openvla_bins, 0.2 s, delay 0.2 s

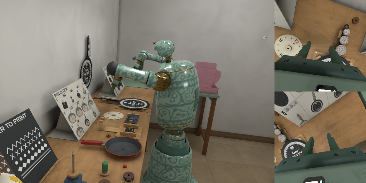R -24 -164 2059, -38 84 40, 45 -21 87, 44. L -211 6 1716, -44 85 28, 9 -27 96, 61. Base. Camera 631, 8 -96 -28

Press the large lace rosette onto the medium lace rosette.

128 128 128 128 128 128 103 125 136 99 127 140 129 142 128 128 128
